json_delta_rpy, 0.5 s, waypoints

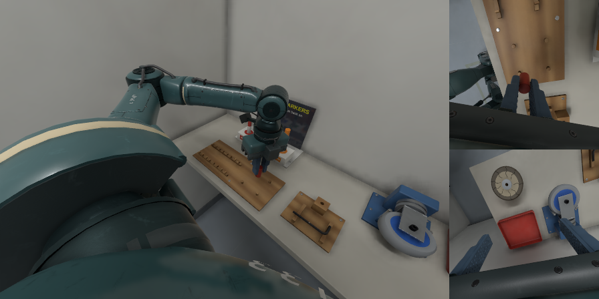R 508 -204 266, 0 0 -100, 0 100 0, 110. L 373 263 99, -1 0 -100, 95 -31 0, 17. Base. Head 51 41. Camera 82 65 473, 47 59 -66, 78 -62 0

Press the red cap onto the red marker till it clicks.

{"right": {"position": {"x": 0.0, "y": 0.1, "z": 0.0}}, "left": {"position": {"x": 97.4, "y": 149.0, "z": 63.7}, "rotation": {"roll": 0.0, "pitch": -0.4, "yaw": 25.6}, "grip": 0.00}, "base": {"forward": -0.1, "left": 0.1, "turn_left": 0.0}}
